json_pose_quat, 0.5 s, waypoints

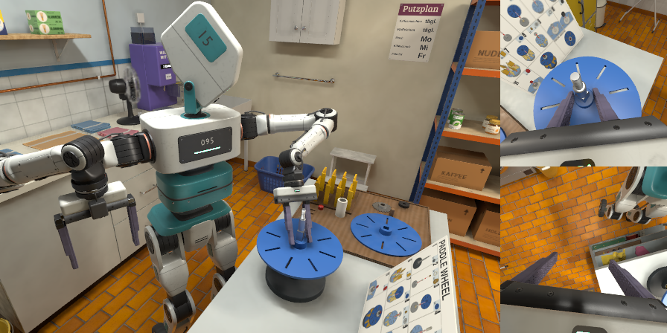R 328 -383 261, 0 0 -100, 0 100 0, 128. L 493 129 166, 53 -24 -82, -42 -91 0, 47. Base. Camera 974 -443 768, -72 54 -44, 59 80 3
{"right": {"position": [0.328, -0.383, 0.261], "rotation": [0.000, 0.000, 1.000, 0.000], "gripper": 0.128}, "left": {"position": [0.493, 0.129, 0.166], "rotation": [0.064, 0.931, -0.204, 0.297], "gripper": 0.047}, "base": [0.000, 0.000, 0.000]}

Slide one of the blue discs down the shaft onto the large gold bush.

{"right": {"position": [0.328, -0.383, 0.260]}, "left": {"position": [0.493, 0.129, 0.102], "rotation": [0.061, 0.932, -0.203, 0.294], "gripper": 0.037}}
